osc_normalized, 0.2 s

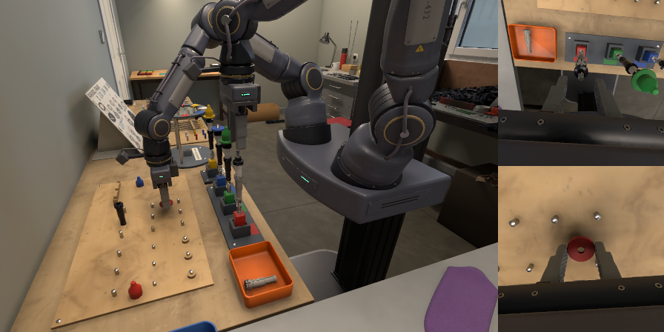R 545 -73 798, 0 0 -100, 0 -100 0, 37. L 377 95 1021, 1 0 -100, -1 -100 0, 36. Base. Camera 531 612 1230, -29 -84 -45, -94 33 0

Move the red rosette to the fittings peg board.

[0.001, -0.003, -0.093, 0.000, 0.000, 0.000, 0.40, -0.003, 0.001, 0.000, 0.000, 0.000, 0.000, 0.34, 0.000, 0.000, 0.000]
